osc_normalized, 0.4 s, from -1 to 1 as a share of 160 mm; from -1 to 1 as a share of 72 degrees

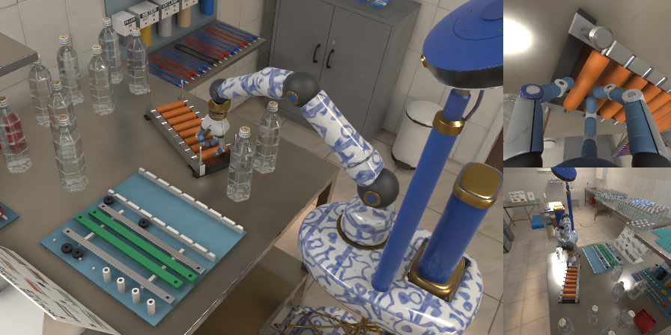R 646 -39 65, 13 -5 -99, 92 -37 14, 27, tips 0 -31 146, 10 14 141, -9 14 141. Base. Camera -161 1090 1200, 37 -65 -66, -82 -56 9

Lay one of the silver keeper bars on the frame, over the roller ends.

[-0.076, 0.325, 0.402, 0.028, 0.011, -0.142, 0.40, 0.000, 0.009, 0.000, 0.081, 0.005, 0.027, -0.086, 0.002, 0.026, 0.000, 0.000, 0.000]
